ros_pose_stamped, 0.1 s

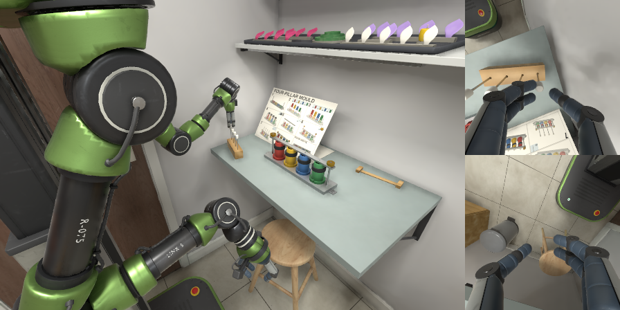R 272 -271 860, 10 -3 -99, -47 88 -8, 34, tips 0 -26 146, 12 25 146, -12 25 147. L 617 403 1005, 5 12 -99, 42 90 13, 20, tips 0 19 146, 12 -18 147, -12 -18 146. Base. Camera 51 -568 1484, 43 74 -52, 84 -54 -8
right_pose: {position: {x: 0.2724, y: -0.2707, z: 0.8598}, orientation: {x: -0.245, y: 0.968, z: -0.028, w: 0.045}}
right_gripper: {position: 0.0340}
right_thumb: {thumb_x: 0.0000, thumb_y: -0.0258, thumb_z: 0.1457}
right_index: {index_x: 0.0115, index_y: 0.0255, index_z: 0.1465}
right_middle: {middle_x: -0.0115, middle_y: 0.0251, middle_z: 0.1470}
left_pose: {position: {x: 0.6170, y: 0.4026, z: 1.0050}, orientation: {x: 0.219, y: 0.974, z: 0.065, w: 0.013}}
left_gripper: {position: 0.0197}
left_thumb: {thumb_x: 0.0000, thumb_y: 0.0192, thumb_z: 0.1456}
left_index: {index_x: 0.0115, index_y: -0.0176, index_z: 0.1466}
left_middle: {middle_x: -0.0115, middle_y: -0.0176, middle_z: 0.1465}
base: {forward: 0.0000, left: 0.0000, turn_left: 0.000}

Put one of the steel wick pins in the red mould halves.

right_pose: {position: {x: 0.2723, y: -0.2706, z: 0.8599}, orientation: {x: -0.245, y: 0.968, z: -0.028, w: 0.045}}
right_gripper: {position: 0.0339}
right_index: {index_x: 0.0115, index_y: 0.0256, index_z: 0.1464}
right_middle: {middle_x: -0.0115, middle_y: 0.0252, middle_z: 0.1470}
left_pose: {position: {x: 0.6169, y: 0.4028, z: 0.9914}, orientation: {x: 0.219, y: 0.973, z: 0.068, w: 0.013}}
left_gripper: {position: 0.0198}
left_thumb: {thumb_x: 0.0000, thumb_y: 0.0195, thumb_z: 0.1456}
left_index: {index_x: 0.0115, index_y: -0.0183, index_z: 0.1472}
left_middle: {middle_x: -0.0115, middle_y: -0.0185, middle_z: 0.1471}
